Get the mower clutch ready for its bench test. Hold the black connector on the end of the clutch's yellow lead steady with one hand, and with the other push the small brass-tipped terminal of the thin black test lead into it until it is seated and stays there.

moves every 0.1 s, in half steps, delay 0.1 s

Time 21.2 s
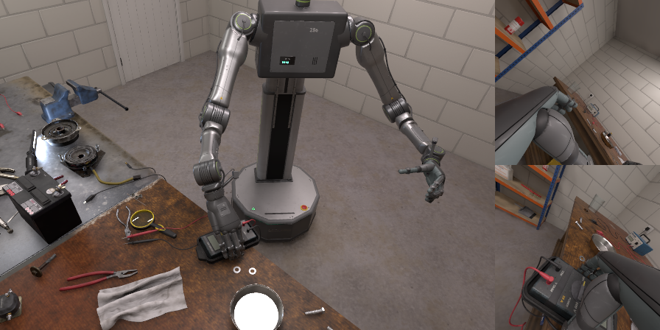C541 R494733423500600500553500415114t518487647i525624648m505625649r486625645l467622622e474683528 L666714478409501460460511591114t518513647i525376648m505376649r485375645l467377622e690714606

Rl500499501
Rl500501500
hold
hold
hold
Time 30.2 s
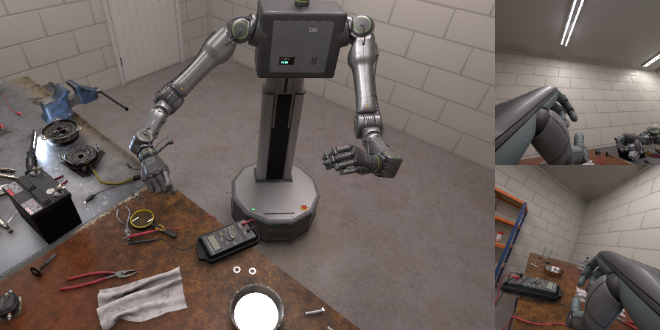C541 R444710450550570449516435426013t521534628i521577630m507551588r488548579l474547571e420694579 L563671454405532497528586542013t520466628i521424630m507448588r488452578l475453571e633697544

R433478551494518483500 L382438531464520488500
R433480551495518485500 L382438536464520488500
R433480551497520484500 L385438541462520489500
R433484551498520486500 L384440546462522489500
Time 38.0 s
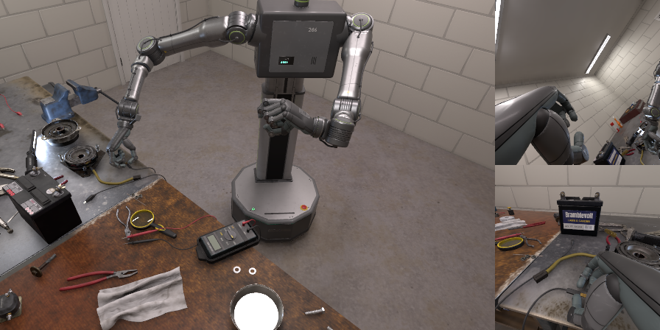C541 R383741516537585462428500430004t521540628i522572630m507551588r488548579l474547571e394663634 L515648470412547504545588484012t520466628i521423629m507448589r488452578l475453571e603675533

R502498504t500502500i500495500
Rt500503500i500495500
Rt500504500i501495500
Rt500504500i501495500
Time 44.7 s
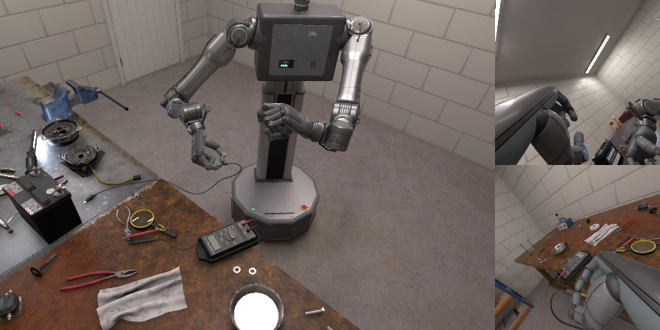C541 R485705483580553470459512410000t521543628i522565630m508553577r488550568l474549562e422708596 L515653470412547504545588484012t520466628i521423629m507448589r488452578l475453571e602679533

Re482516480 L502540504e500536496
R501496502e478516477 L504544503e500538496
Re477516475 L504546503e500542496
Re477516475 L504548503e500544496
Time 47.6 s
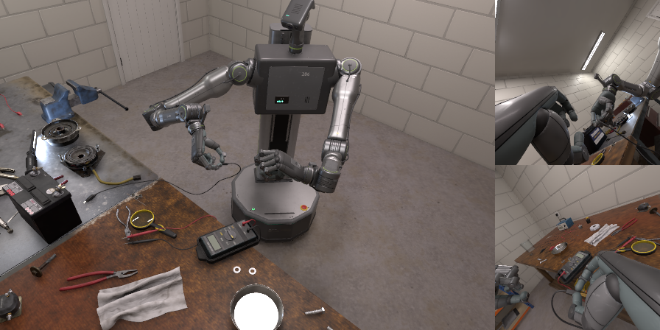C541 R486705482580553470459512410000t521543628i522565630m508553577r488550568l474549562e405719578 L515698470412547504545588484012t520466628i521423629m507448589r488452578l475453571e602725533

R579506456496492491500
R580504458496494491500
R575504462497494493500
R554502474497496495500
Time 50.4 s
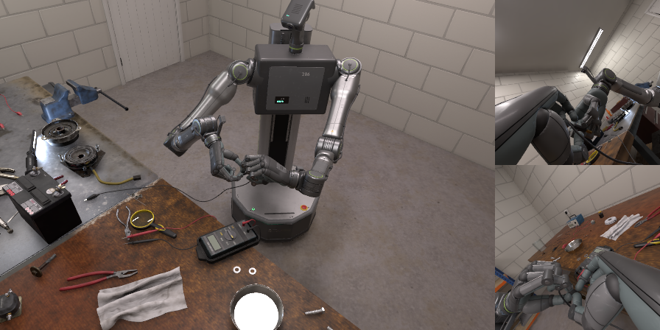C541 R505707471585545474465512407000t521542628i522564629m508553577r488550568l474549562e429739560 L504705470412548504547587484011t520465628i521424629m507448588r488452578l474453571e595723534

Ri500497499r500500501
Li500502500
Lt500496500i500505500
hold
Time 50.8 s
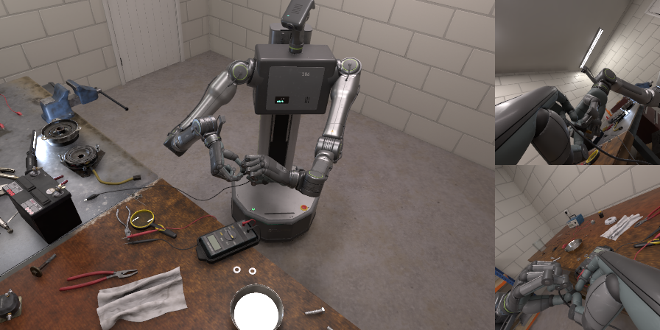C541 R505707471585545474465512407000t521542628i522565630m508553577r488550569l474549562e429739560 L504705471412548504547587484010t520464628i521424630m507448588r488452578l474453571e595723534

Li500505500
Lt500498500i500505500
Li500505500
Lt500497500i500505500
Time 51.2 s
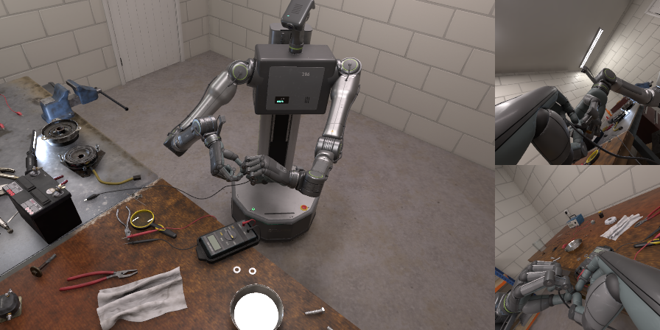C541 R505707471585545474465512407000t521542628i522565630m508553577r488550569l474549562e429739560 L504705471412548504547587484003t520460628i522430630m507448588r488452578l474453571e595723534

Lt500496500i501505500
Lt500496500i500501500
Rt501505498 Lt500496500
Lt501498498i501504498m500500499
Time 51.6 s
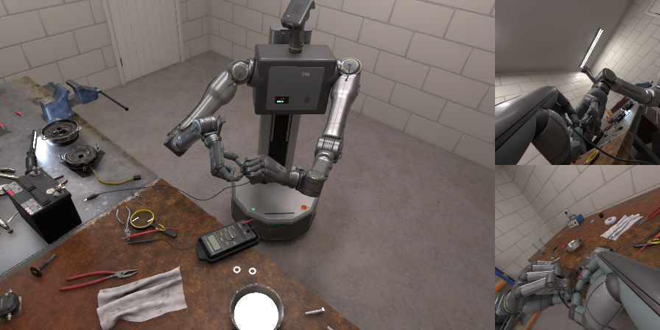C541 R505707471585545474465512407000t521543628i522565630m508553577r488550569l474549562e429739560 L504705471412548504547587484000t520456628i522435630m507448588r488452578l474453571e595723534

Lt501495496i501508496m500501496r500499497l501500498
Lt501491495i502512494r500500496l501500497
Lt501490495m500500496
Lm500500496r500500497l501499497
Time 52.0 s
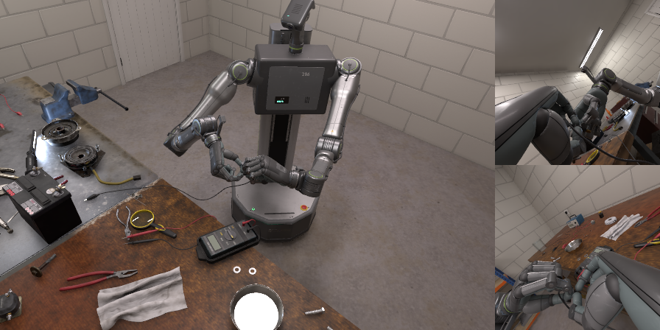C541 R505707471585545474465512407000t521543628i522565630m508553577r488550569l474549562e429739560 L504705470412548504547587484000t521456628i522437629m508448585r488452576l475453569e595723534

Li502510494m500500496r500500497l501499497
Lm500500496r500500497
Lm500500496r500499497l500500497
Lm500500496r500499497
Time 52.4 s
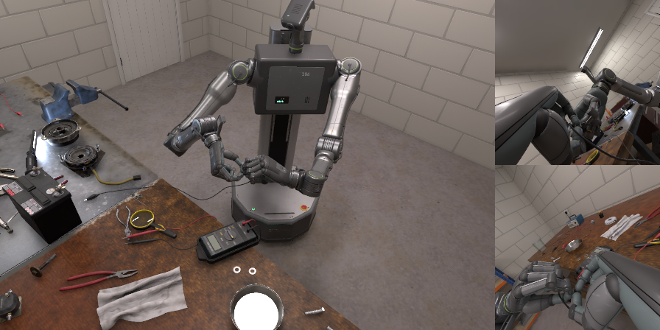C541 R505707471585545474465512407000t521543628i522565630m508553577r488550569l474549562e429739560 L504705471412548504547587484000t521456628i522437630m508448581r488452573l475452566e595723534

Lm500500497r500499497l500499497
Rt501504498
Rt500502499i500498499 Lm500499498r499499498l500499498
Rt500499500i500501500
hold
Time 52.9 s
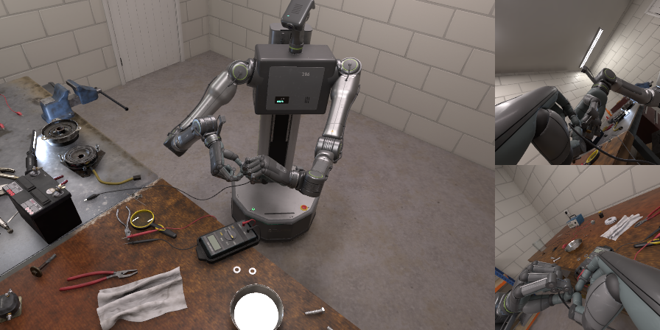C541 R505707471585545474465512407000t521543628i522565630m508553577r488550569l474549562e429739560 L504705471412548504547587484000t521456628i522437630m508447575r488451568l474451561e595723534

Rt500499500 Lm500499499r500498499l500499499
Rt500497500i499504500m500500502r500499502l500499502
Rt500495500i499508500m500498505r500497504l500500503
Rt500492501i499510500m500499504r500497504l500499504
Rt500494500m500497505r500498504l500500504
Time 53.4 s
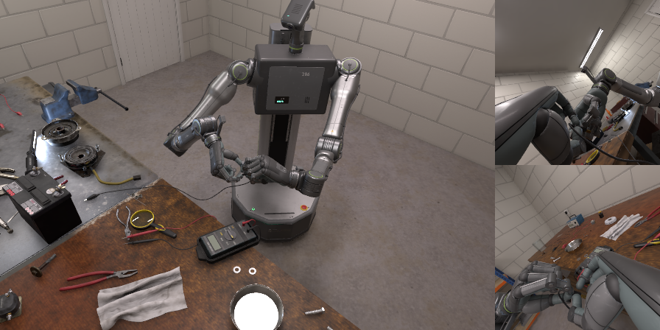C541 R505707471585545474465512407004t521540628i522569630m508553579r488549571l474548564e429739560 L504705471412548504547587484000t521456628i522437630m508446574r488449567l474450560e595723534

Rt500497500m499500507l500500503
Rt500500499r500500502l500500502
Rr500500502l500500502
hold
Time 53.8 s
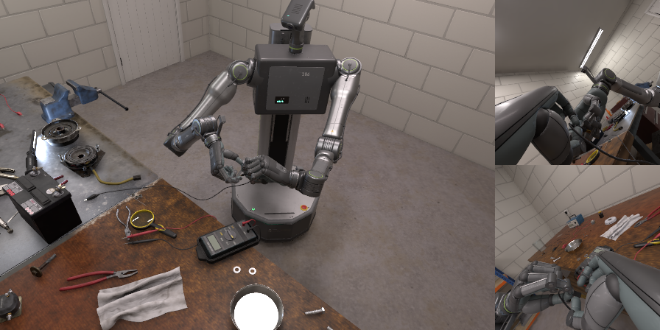C541 R505707471585545474465512407012t521534628i521576630m507551587r488547575l474548568e429739560 L504705471412548504547587484000t521456628i522437630m508446574r488449567l474450560e595723534

Rr500501502
Rr500501502l501499501
Rl501499501
hold
R498498505
R486496509
R471494514
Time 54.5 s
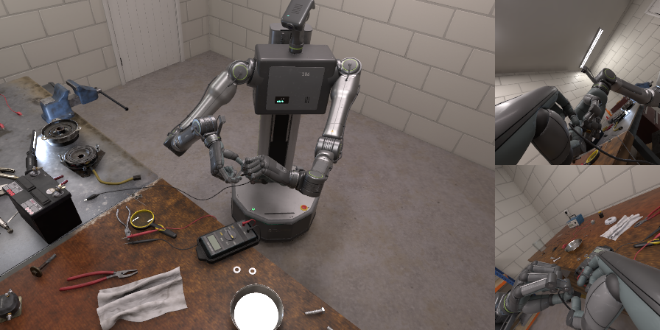C541 R505707472585545474465512407012t521535628i521577630m507552588r488547579l475547571e429739560 L504705470412548504547587484000t521456628i522437630m508446574r488449567l474450560e595723534

R454492519498500501500 L502496504
R440494522497498504500t500498500i500502499
R429504514495496513500t499495500i499505499
R421512502494492525500
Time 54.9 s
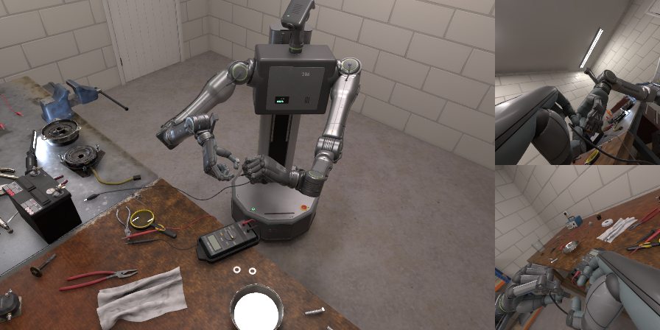C541 R497706474585546474465510407014t520534628i521578630m507552588r488547579l475547571e420734566 L504705471412548504547587484000t521456628i522437630m508446574r488449567l474450560e595723534

R421522491490488536500t500497500
R420526485488486541500
R421528482487484544500
R421526482487484544500
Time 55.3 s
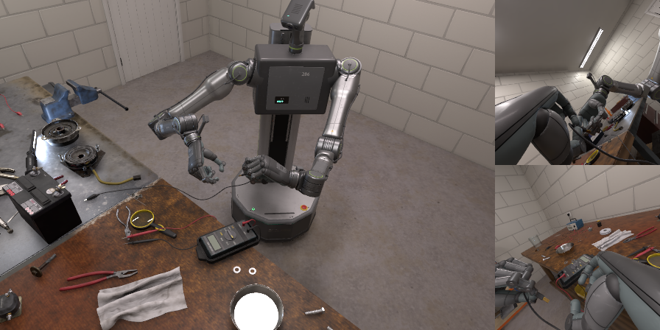C541 R483711472576561476471499404019t520530628i520582629m507552588r488547579l475547571e411725572 L504705470412548504547587484000t521456628i522437630m508446574r488449567l474450560e595723534

R419526483488484545500
R417526484490484544500
R414524487490482544500
R411522489490482544500
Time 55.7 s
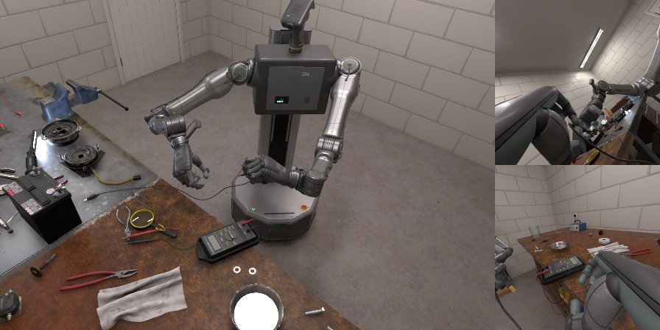C541 R468717469561576479482487402019t520530628i520582629m507552588r488547579l475547571e407720575 L504705470412548504547587484000t521456628i522437630m508446574r488449567l474450560e595723534

R409520490490480544500
R407518491490480544500
R406514493490480544500
R403512497490480544500
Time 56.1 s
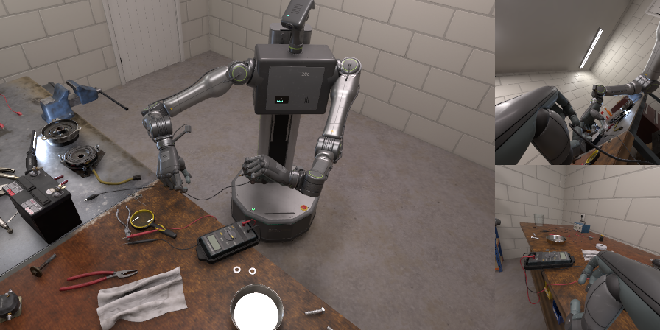C541 R454721467545587480496479402019t520530628i520582629m507552588r488547579l475547571e403715577 L504705471412548504547587484000t521456628i522437630m508446574r488449567l474450560e595723534

R402508498489478543500
R400506499491478542500
R399504501492478544500
R397502502492478544500
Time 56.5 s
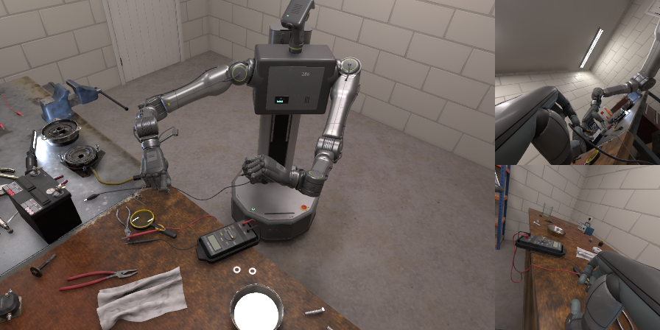C541 R434723466523595479516475405019t520530628i520582629m507552588r488547579l475547571e400709580 L504705471412548504547587484000t521456628i522437630m508446574r488449567l474450560e595723534

R396498505492478544500
R395496507492476544500
R394492510492476544500
R392490511492476544500
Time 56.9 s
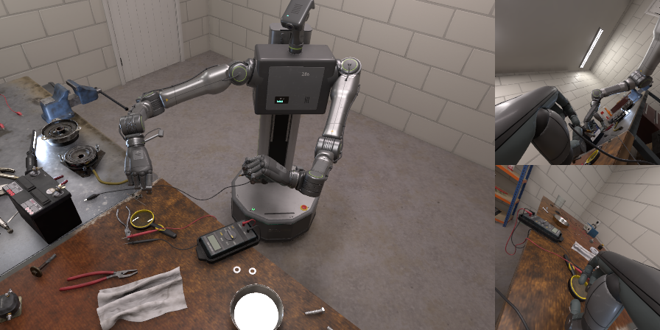C541 R416724466502597476535477409019t520530628i520582629m507552588r488547579l475547571e398704582 L504705470412548504547587484000t521456628i522437630m508446574r488449567l474450560e595723534

R393486513494478543500
R391484514494478543500
R392482515494476543500
R393480517494476543500
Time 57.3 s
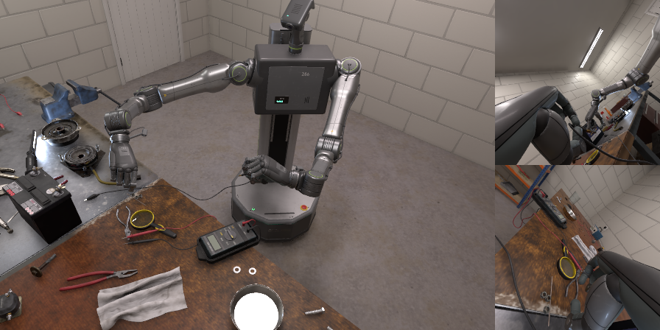C541 R396722467482594470552484416019t520530628i520582629m507552588r488547579l475547571e396698584 L504705470412548504547587484000t521456628i522437630m508446574r488449567l474450560e595723534

R390480519494476543500
R391484518494478543500
R399498515495482536500
R412516510495486527500
